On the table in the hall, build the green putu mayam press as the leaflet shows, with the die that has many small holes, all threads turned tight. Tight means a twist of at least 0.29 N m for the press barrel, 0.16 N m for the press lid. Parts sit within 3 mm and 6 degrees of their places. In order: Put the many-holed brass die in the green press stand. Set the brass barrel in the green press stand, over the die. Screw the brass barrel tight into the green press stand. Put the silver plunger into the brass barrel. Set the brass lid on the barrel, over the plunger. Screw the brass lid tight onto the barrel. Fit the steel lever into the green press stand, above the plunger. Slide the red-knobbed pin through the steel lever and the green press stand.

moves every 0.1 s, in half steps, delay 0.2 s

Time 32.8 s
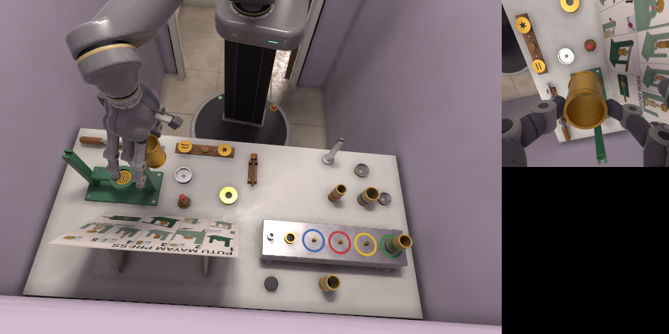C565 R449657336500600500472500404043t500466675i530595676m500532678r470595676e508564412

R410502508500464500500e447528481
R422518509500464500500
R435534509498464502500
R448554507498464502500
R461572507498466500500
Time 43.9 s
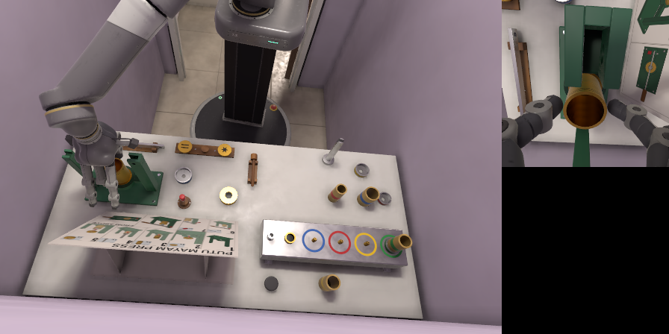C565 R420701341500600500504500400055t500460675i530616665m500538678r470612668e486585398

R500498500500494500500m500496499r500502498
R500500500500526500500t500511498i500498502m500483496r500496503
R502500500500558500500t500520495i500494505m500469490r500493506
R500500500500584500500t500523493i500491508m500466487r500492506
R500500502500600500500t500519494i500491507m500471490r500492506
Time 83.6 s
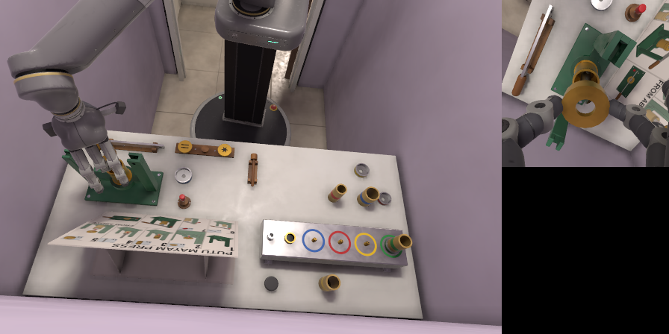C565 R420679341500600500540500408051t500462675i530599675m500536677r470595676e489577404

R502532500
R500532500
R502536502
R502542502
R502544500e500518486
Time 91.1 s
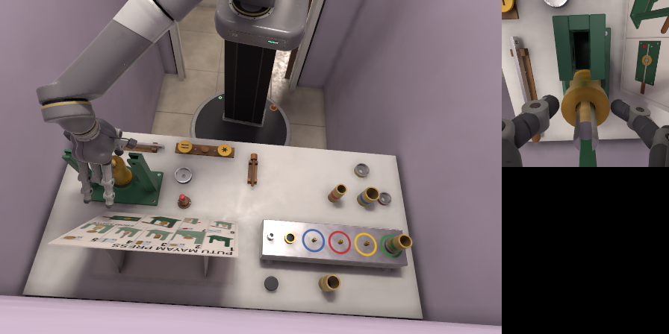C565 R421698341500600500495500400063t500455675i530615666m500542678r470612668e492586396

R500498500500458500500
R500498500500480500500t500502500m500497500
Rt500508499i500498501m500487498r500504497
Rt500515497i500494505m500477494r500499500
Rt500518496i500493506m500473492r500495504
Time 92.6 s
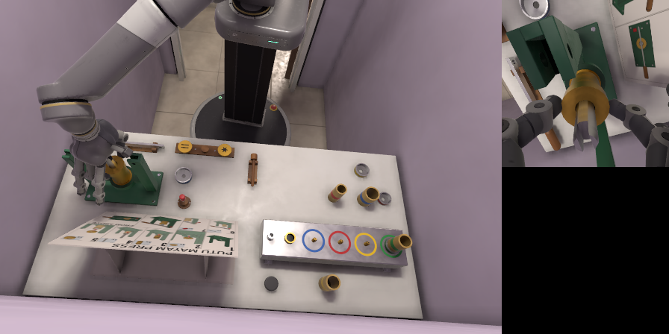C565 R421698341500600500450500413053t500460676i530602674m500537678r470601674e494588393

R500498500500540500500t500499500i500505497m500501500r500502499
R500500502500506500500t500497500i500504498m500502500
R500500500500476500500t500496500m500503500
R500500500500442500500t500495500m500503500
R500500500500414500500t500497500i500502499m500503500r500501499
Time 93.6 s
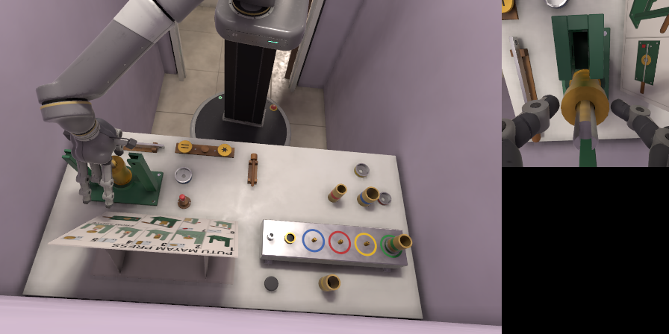C565 R421698341500600500495500400064t500455676i530614666m500543678r470613666e492586395

R500500500500460500500t500505500m500495500
R500500500500494500500t500505499i500503497m500493498r500501499
R500500500500526500500t500511498i500499500m500483496r500496503
R500500500500560500500t500518496i500496503m500474493r500492507
R500500500500584500500i500494505r500493506e527516478
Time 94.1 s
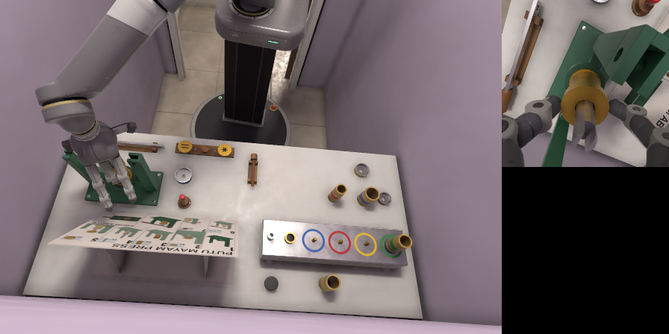C565 R421698341500600500533500406055t500459676i530621661m500538678r470624658e487584399

R500500500500600500500t500516496i500495504m500478494r500492506
R500498500500606500500t500512498i500496503m500482496r500492506
R500498502500602500500t500510498i500496502m500485497r500492506
R500498502500592500500t500507499i500498501m500489498r500495503e527524478
R500500500500568500500t500502499i500501499m500496499r500501499
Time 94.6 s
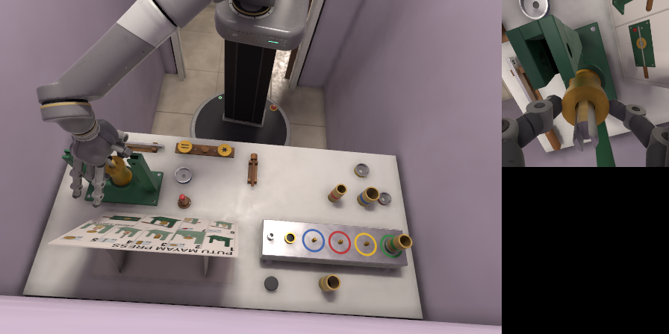C565 R421698341500600500442500418053t500461676i530610669m500537678r470612667e495589392

R500498500500540500500t500499500i500504498m500500499r500505496
R500498502500506500500t500498500m500502500r500510492
R500500502500476500500t500497500i500501500m500503500
R500500500500442500500t500496500i500501500m500503500r500505496
R500500500500414500500r500505496
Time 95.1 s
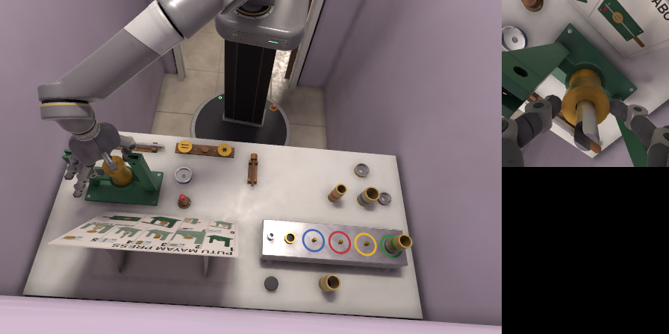C565 R421698341500600500423500436058t500458676i530613667m500540678r470611668e498591391

R500498500500400500500i500502498m500502500r500508494
R500500500500394500500i500508494r500509493e474482520
R500500500500398500500i500510492r500507495
R500500500502408500500t500504500i500510491m500496500r500509492
R500498500500432500500t500505500m500495500
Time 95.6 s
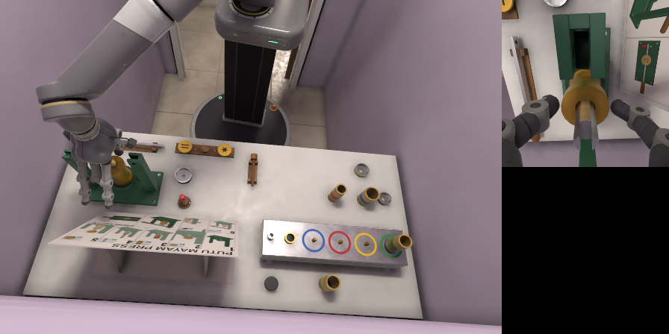C565 R421698341500600500504500400063t500455676i530619662m500542678r470617664e490586396

R500500500500460500500
R500500500500494500500m500496500r500502498
R502500500500526500500t500508498i500502498m500486497r500496503
R500500500500558500500t500516497i500499501m500476494r500493506
R500500500500584500500t500519496i500495504m500472492r500492506e528516480
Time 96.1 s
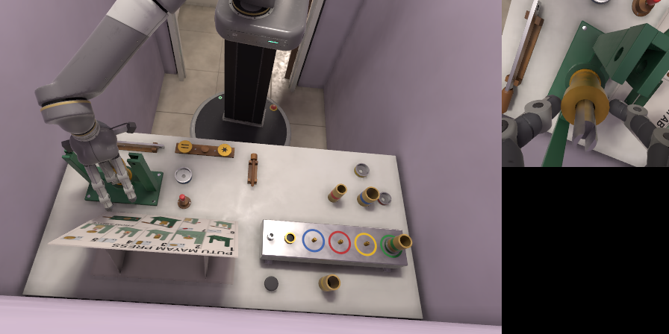C565 R421698341500600500530500404056t500459676i530619662m500538678r470623658e488584398

R500498500500600500500t500519496i500494505r500492506
R502498500500606500500t500516497i500493505m500476494r500492506
R500500500500604500500t500514497i500494504m500479495r500492505
R500498500500594500500t500510498i500498501m500485497r500495503e529524478
R500498500500568500500t500503499i500504497m500495499r500501499
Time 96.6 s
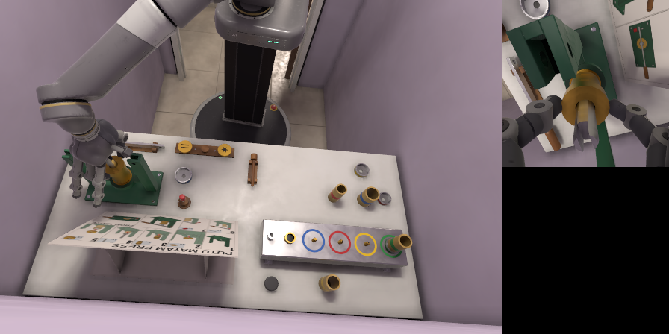C565 R421698341500600500442500418053t500460676i530608670m500537678r470611667e495589392

R500498500500538500500t500499500i500508495m500501500r500506496
R500498502500506500500t500498500m500502500
R500498500500476500500t500497500m500503500
R500500500500442500500t500496500m500503500
R500502502500414500500
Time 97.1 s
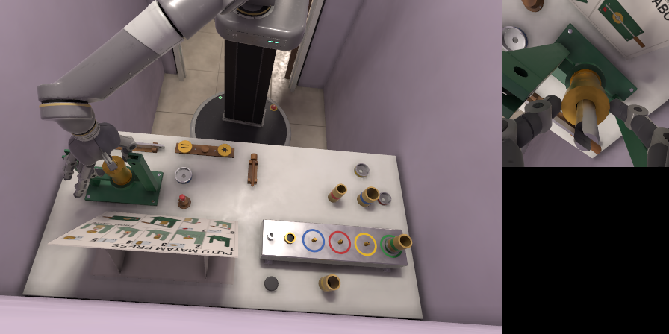C565 R421698341500600500421500439058t500458676i530612667m500540678r470614665e498592390

R500500502500400500500i500505496r500504497
R500498500500396500500i500508494r500507495e474482520
R500498500500398500500i500509493r500508494
R500500500500406500500t500504500i500508493m500496500r500507494
R500498500500432500500t500505500m500495500
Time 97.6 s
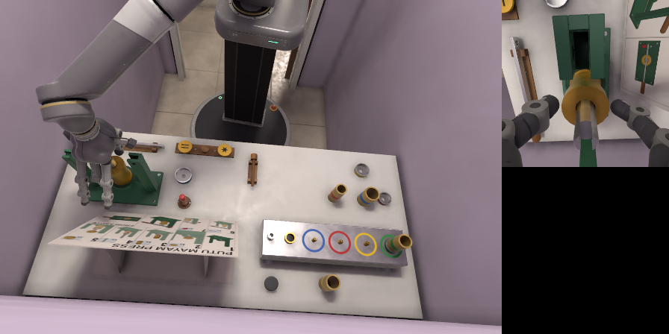C565 R421698341500600500495500400064t500455676i530619662m500542678r470619661e492586395

R500500500500458500500
R500500498500480500500t500502500i500500499
R500500500t500507499i500497502m500489498r500497503
Rt500514497i500493506m500478494r500495505
Rt500518496i500492506m500473492r500493506
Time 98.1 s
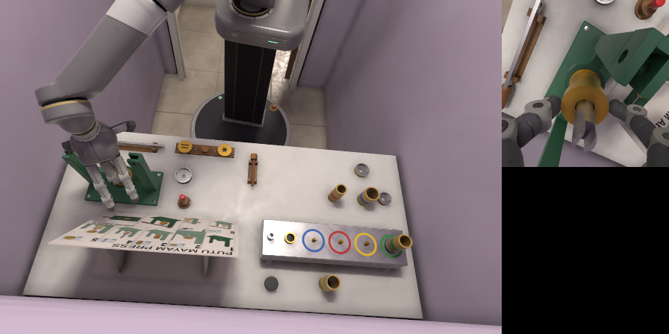C565 R421698341500600500541500409056t500459676i530624658m500538678r470624657e487584399

R500500500500504500500t500514497i500492506m500478494r500492506
R500498500500514500500i500492506m500480495r500492506
R500498500500530500500t500512498i500492505m500483496r500492506
R500500500500558500500t500511498i500492505m500485497r500492505
R500500500500584500500t500510498i500492505m500486497r500492505e530516480
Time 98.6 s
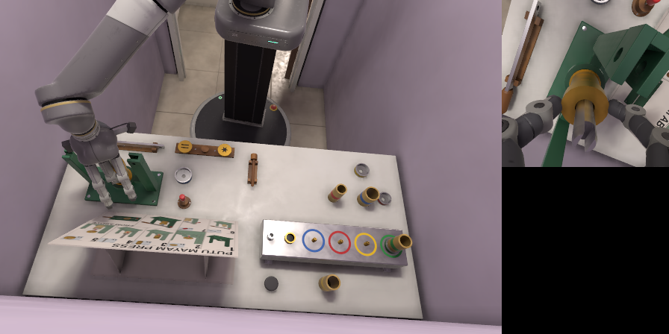C565 R421698341500600500533500406053t500460676i530613666m500536677r470614665e487584398

R500500500500600500500t500509499i500492505m500487498r500492505
R500498500500606500500i500492504r500492505
R500500502500604500500t500508499i500492504m500488498r500492505
R500500502500594500500t500506499m500491498r500496502
R500500500500568500500t500502499i500502500m500497499r500502499e522520483
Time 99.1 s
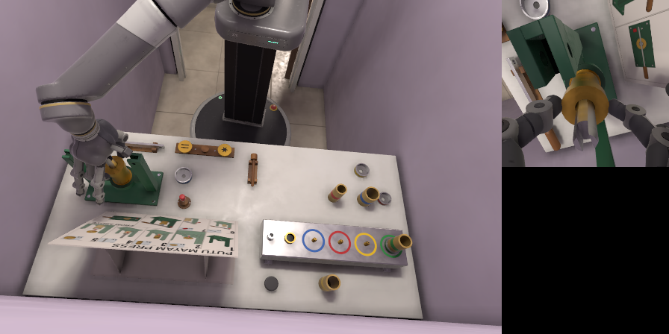C565 R421698341500600500450500413053t500460676i530601673m500537678r470602673e494588394

R500500500500538500500t500499500i500505498m500501500r500505497
R500498500500506500500t500497500m500502500
R500500502500476500500t500497500m500503500
R500500502500442500500t500496500i500501499m500503500
R500500500502416500500
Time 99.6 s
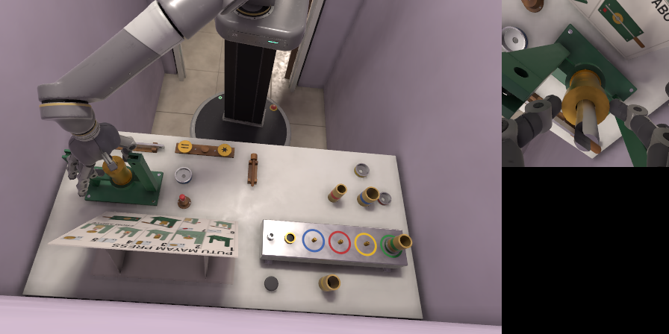C565 R421698341500600500423500436058t500458676i530603673m500540678r470604672e498591391

R500498498500400500500i500502499m500502500r500502499
R500500500500394500500i500512493r500511493e475478522
R500498502500398500500i500516490r500515490
R500500500500406500500t500504500i500518486m500496500r500517487
R500500500500432500500t500505500i500512490m500495500
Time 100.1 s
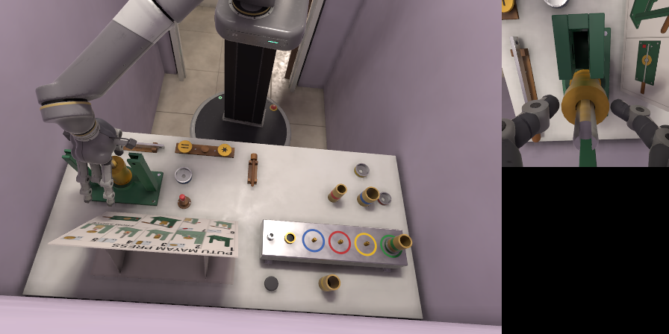C565 R421698341500600500504500400064t500455676i530613667m500542678r470613666e490585396

R500500500500460500500t500505500m500495500
R502498500500488500500t500505500m500495500r500503497
R500498500500512500500t500501500m500499500
R500500500500534500500t500507499i500497502m500489498r500498502
R500500500500548500500t500514497i500493506m500478494r500493506e518510485
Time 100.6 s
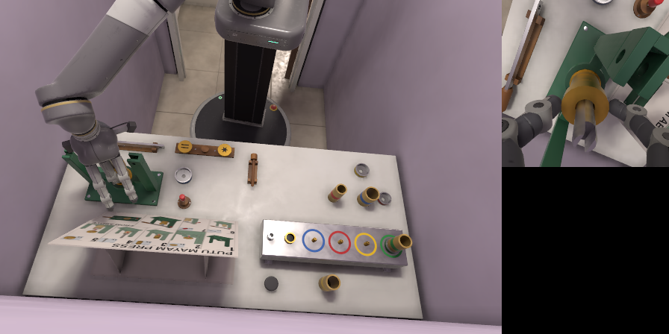C565 R421698341500600500535500406056t500459676i530624657m500538678r470624657e487584399

R500500500500556500500t500519495i500492506m500471491
R500500500500558500500i500492506r500492506
R500500500500554500500t500520495i500492506m500471492r500492506
R500498500500546500500i500492505r500492506
R498498500500534502500i500492505r500492505
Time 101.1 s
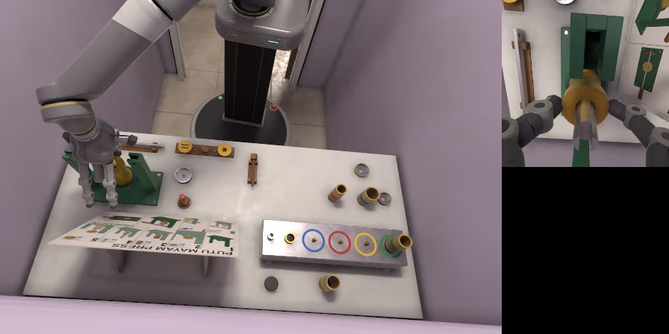C565 R421698341500600500491500400053t500461676i530615664m500537678r470616664e491586396

R492500503500522502500i500492505r500492505
Ri500492504r500492505
R496500503500504500500i500493504r500492505
Ri500493504r500492505
hold
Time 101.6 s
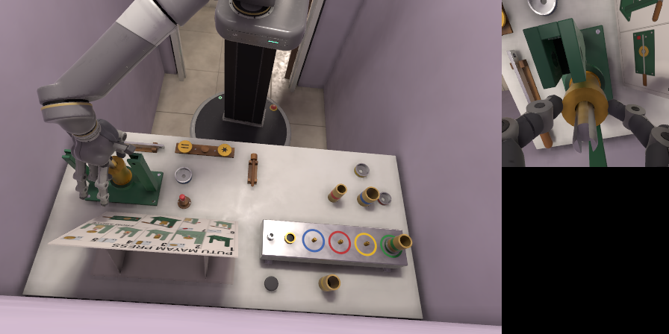C565 R421698341500600500468500405052t500461676i530602672m500536678r470603672e493587394

Rt500515497m500478495r500498501
R496498503t500505499i500501499m500492499r500502499
Rt500499500i500503498m500501500r500503498
R496498503t500498500m500502500r500503498
R496494503t500497500m500503500
R498476500t500496500m500503500
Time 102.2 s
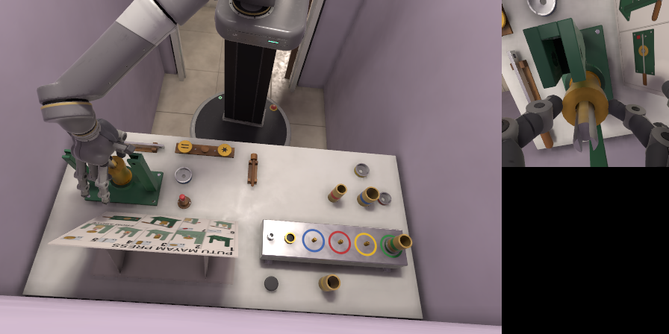C565 R421698341500600500468500405055t500459676i530600673m500538678r470600674e493587394

R500458500t500493500i500511494m500507500r500512493
R502442500i500514492m500506500r500516490
R500436500t500496500i500514491m500504500r500516489
R500444500i500512491r500511491e510484511
R500458500i500510492r500508493
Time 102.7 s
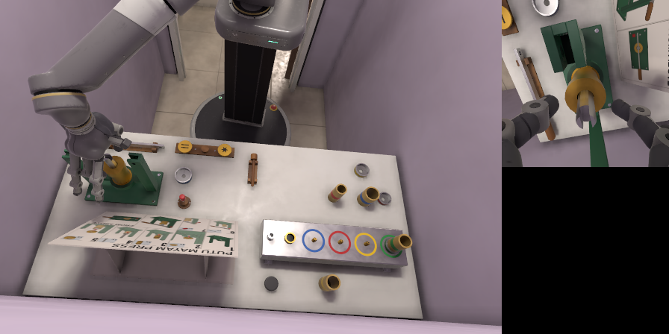C565 R421689341500600500468500405067t500454676i530609668m500544678r470611668e494583397

R500478500r500506495
Ri500504497
Ri500503498r500502498
R500500500
R500496502500502500500t500504500m500496500
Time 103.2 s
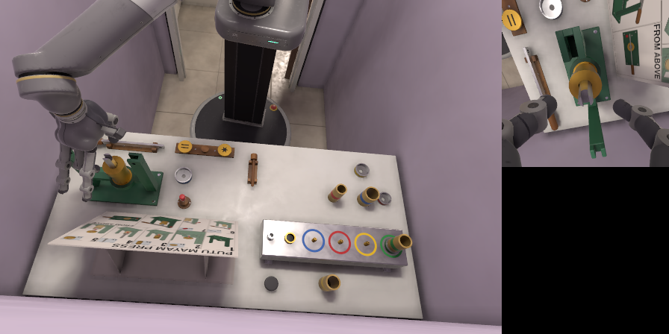C565 R421680341500600500468500405069t500453676i530623658m500545678r470624658e495580399

R497478506500512500500t500512500m500488500
R494462513500528500500t500512500m500488500
R489464524498548502500t500512500m500488500
R484480532498564502500t500512500m500487500
R482494533500570502500t500512500m500489500
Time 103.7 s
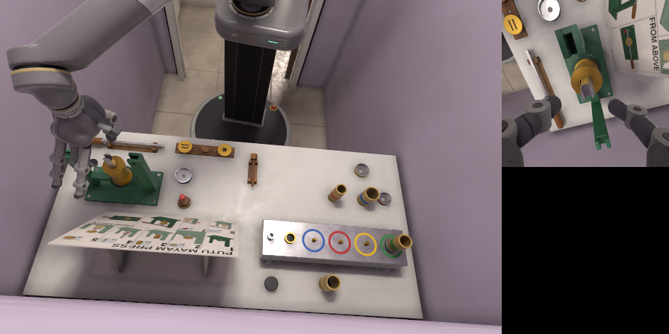C565 R420674343500600500454500411050t500462676i530625657m500535678r470624657e497578400

R482502533500572502500t500505499i500498501m500493498r500499501e518512487
R484510532500572502500t500502500i500499500m500497500r500501500e522516483
R485516534501572504500t500503499m500494498r500500501e518518481
R485522534501572504500t500510497i500496503m500485495r500495505e515522480
R485526534500572502500t500501500i500501500m500498500r500499501e513530476
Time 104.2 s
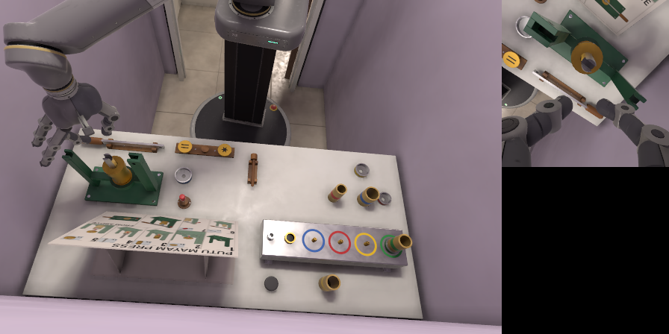C565 R415674352497600500408497460028t500472676i530623658m500524678r470625657e502581397

R487530534502572502500t500507498i500499501m500491497r500498502
R487536534502572502500t500498502i500503498m500508503r500503497
R486542532503572504500i500501499
R486546532503572504500
R487552534502572502500r500504497
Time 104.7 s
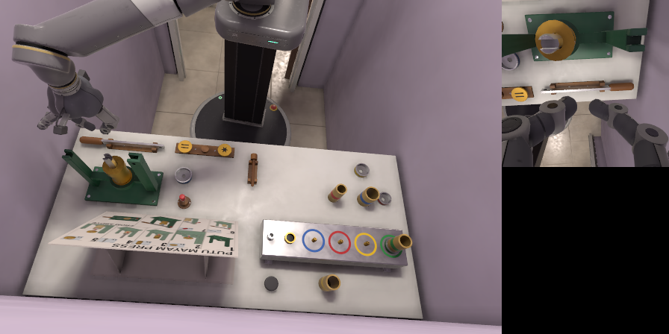C565 R411681361496600504403496522013t500478674i530623658m500514675r470622659e504588392

R487558534502572500500e492562471
R487562534502572502500r500503497
R488566534504572501500r500501499
R487570534504572499500
R484578532502572500500
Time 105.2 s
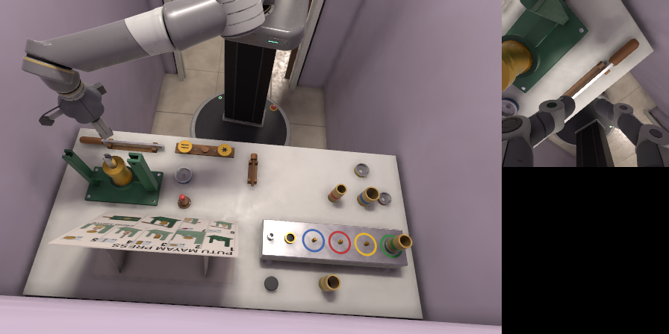C565 R407696370499600508440493579023t500475676i530624657m500522678r470625657e502604384

R486586530502564500500
R491588525502554500500e480578489
R494574517500534500500
R497554508500514500500
R500526502500504502500
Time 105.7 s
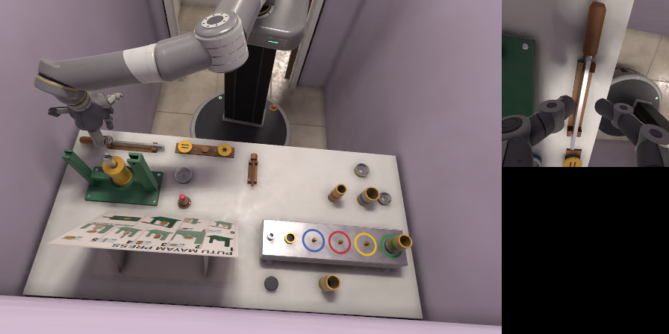C565 R404718379506599510499490599024t500475676i530624657m500522678r470625657e496624380

R500508500
hold
hold
R500516500
R502534500t500505500m500496500
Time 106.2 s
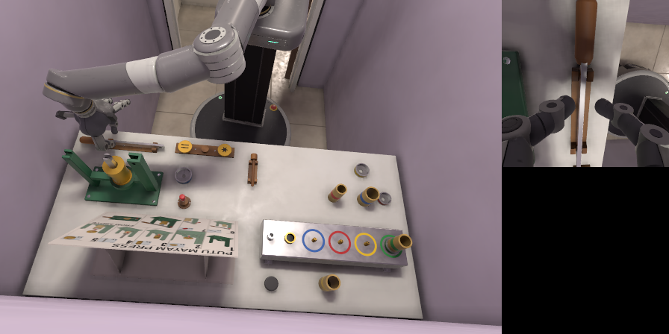C565 R404726380506599510505490599024t500475676i530624657m500522678r470625657e495629379

R502540500
R502534500t500506500m500496500
R500520500t500506500m500495500
R500506500t500506500
Rt500506500m500495500
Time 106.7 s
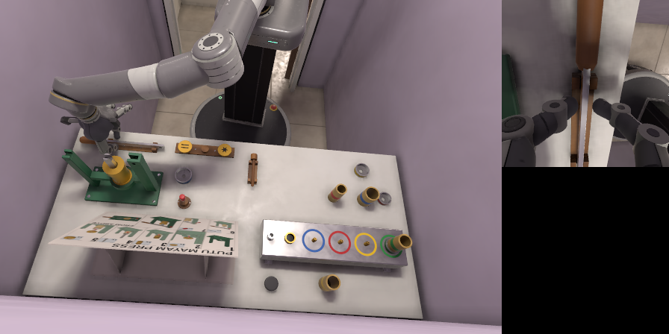C565 R404733380506599510505490599016t500479676i530624657m500519678r470625657e494633379

Rt500506500m500495500
Rt500500499m500495500
Rt500502499m500499499
Rt500511495i500497503m500485493r500496503
Rt500522490i500493506m500471484r500493506
Rt500527486m500462477r500493506
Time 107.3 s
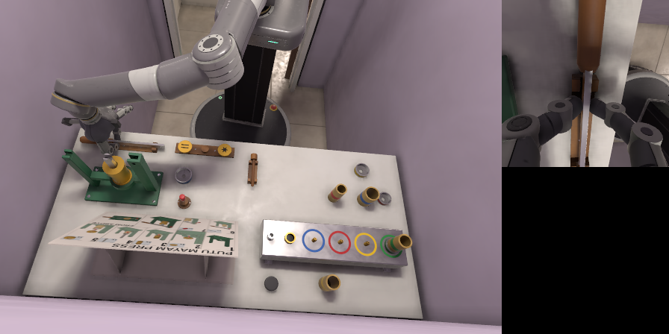C565 R404734380505599510505490599005t500484676i530624657m500513678r470625657e494634379

Ri500492506r500492506
R500496500i500492506r500492506
R500492500i500492506r500492506
R500484500i500492505r500492505
R500474500i500492505r500492505
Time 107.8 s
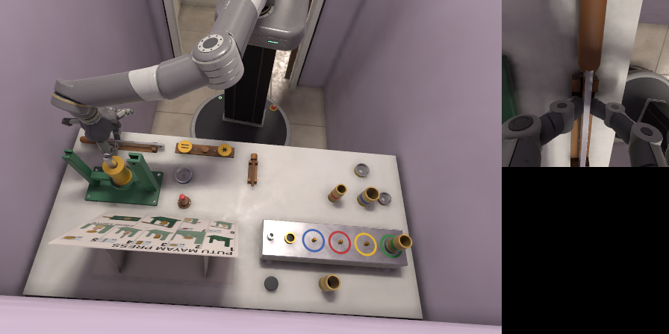C565 R404734380506599510505490599001t500487675i530614666m500512677r470614666e494634379

R500464500i500492505r500492505
R500456500i500492505r500492505e508476501
R500458500i500493504r500492504e506480501
R500468500e504484501
R500484500
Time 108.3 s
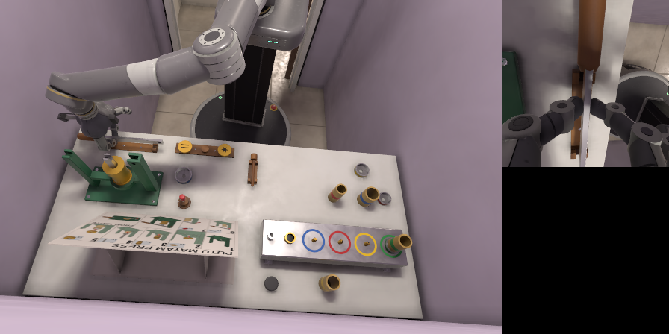C565 R404727380505599510505490599001t500487675i530603673m500512677r470603672e495629379

Ri500498501r500496501
hold
hold
R503470495
R507440489
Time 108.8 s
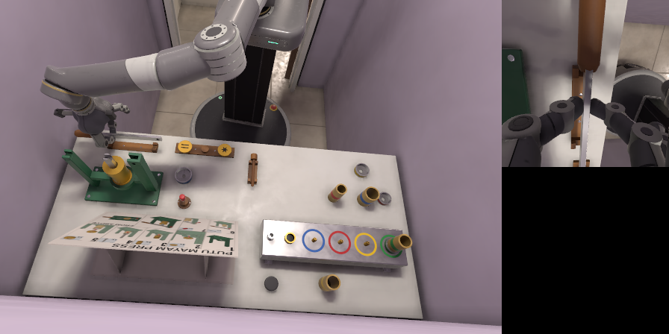C565 R404723380506599510505490599001t500487675i530598675m500512677r470595676e495627379

R510416472
R512408458
R509404448502500502500e515464504
R504404443
R498408438500500502500
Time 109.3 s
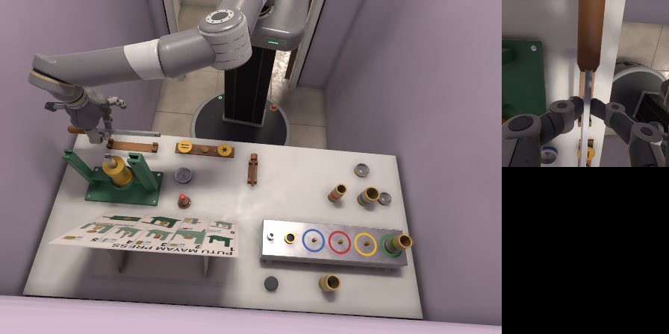C565 R406704373505599510505490599001t500488675i530598675m500512677r470594676e499616380

R491410437500500502500
R487414433
R484420429500500502500
R480440430500500502500
R477458433500500502500
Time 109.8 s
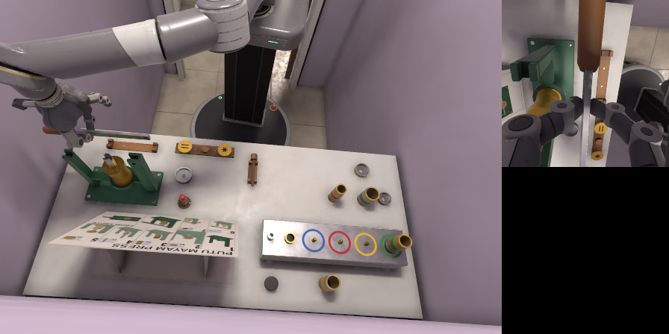C565 R405682357503599511505489599001t500488675i530598675m500512677r470594676e495610383

R479492450500500502500
R489528475
R497534490
hold
R500500500
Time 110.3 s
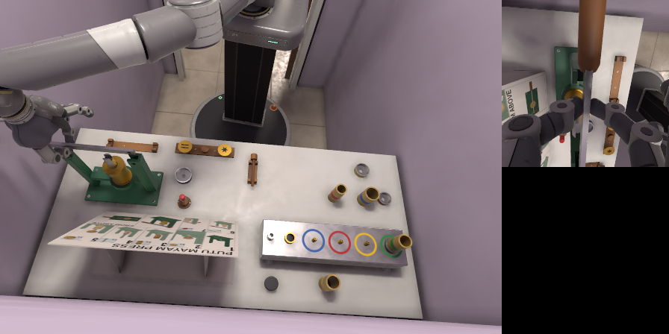C565 R400677342502599513506487599001t500487675i530598675m500512677r470594676e482614386

hold
hold
R502502500
R502510502
R502516502
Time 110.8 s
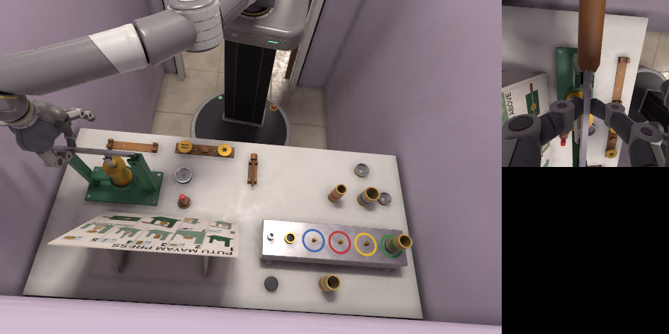C565 R400678342502599512506488599001t500488675i530598675m500512677r470594676e482614386

R502520500
R502520500
R502522502e507518493
R502516502
hold
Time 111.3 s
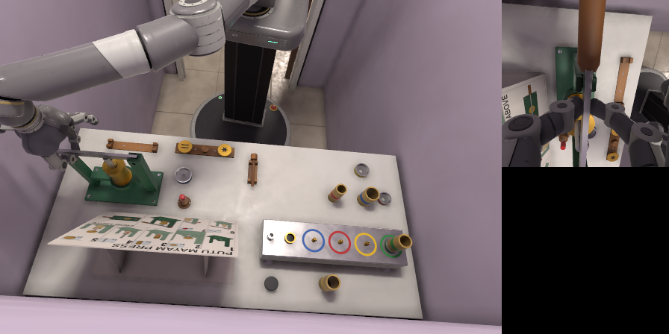C565 R400683342502599512506488599001t500488675i530598675m500512677r470594676e484617384

hold
R500498500t500522489i500499500m500465480
Rt500510496m500483493
Rt500499500i500501500m500500501
Rt500498500i500501500m500501500
Rt500497499m500503499
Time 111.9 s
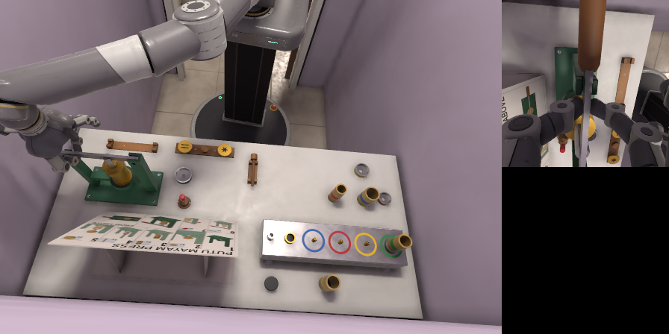C565 R401685342502599512506488599001t500487675i530597676m500512677r470594676e485618384

R500496500t500497499m500503499
R500482500t500490500i500510494m500510500r500511495
R500466500i500518489r500520489
R500460500i500520487m500506501r500518490
R500466500i500516488m500502500r500515490
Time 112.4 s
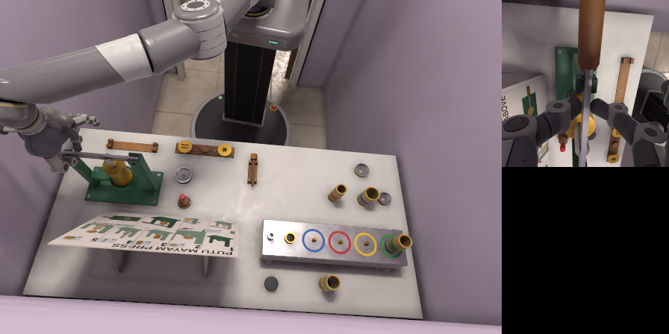C565 R401683342502599512506488599012t500482675i530599675m500517677r470596675e484617384

R500482500t500498500i500507494r500511492
Ri500505496r500510493
Ri500505496r500507495
Ri500508493r500504497
R502496500t500498500i500505496m500502500
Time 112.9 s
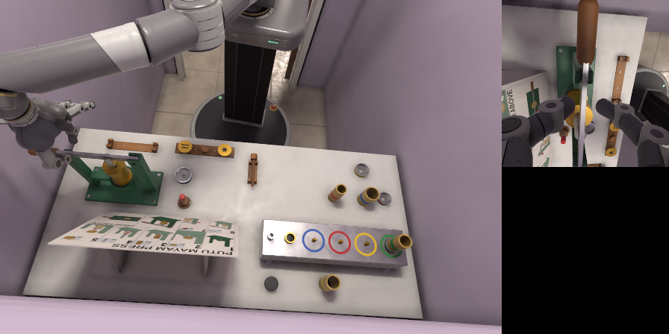C565 R401676342502599512506488599025t500475676i530619662m500523678r470622659e483613385

R512478498r500501499
R530460496t500498500
R559460492498498500500
R587470486496498501500
R601482482e603476488
